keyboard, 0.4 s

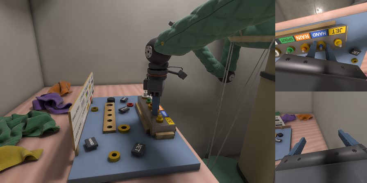R 115 23 1061, -91 37 18, 5 -34 94, 110. L 69 239 520, 0 100 0, -25 0 -97, 29. Camera 322, 0 31 95, 100 -1 0

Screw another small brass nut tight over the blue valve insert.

L> w1 e27 x7
